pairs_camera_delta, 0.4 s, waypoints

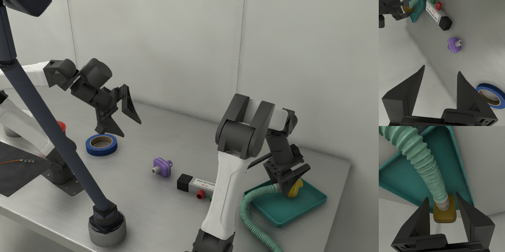R 274 189 1195, 38 78 49, -29 -41 87, 62. L -181 6 1179, 68 45 59, -73 51 45, 75. Camera 1672, 1 -86 -52

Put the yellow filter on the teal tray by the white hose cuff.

R: position x=-8 y=-46 z=-21 rotation rx=+2.1 ry=-0.1 rz=-1.3 grip=-1 | L: position x=+0 y=+0 z=+0
